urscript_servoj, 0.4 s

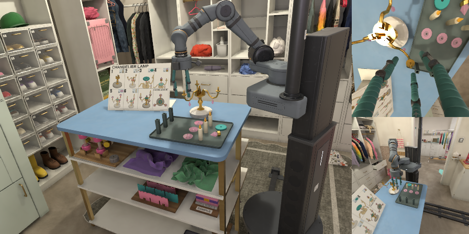R joints 15 -65 33 89 -19 68 -50, 470 269 158, 1 0 -100, -99 15 -1, 70. Torso joints 796. Base. Camera -483 1107 599, 71 -57 -41, -65 -75 -9
servoj([0.2596, -1.1369, 0.5711, 1.5558, -0.3290, 1.1851, -0.8676])
rq_move(117)
set_torso([0.796])
set_base([0.000, 0.000, 0.0000])

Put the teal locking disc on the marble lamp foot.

servoj([0.3211, -1.2436, 0.4036, 1.6744, -0.2939, 1.1415, -0.9101])
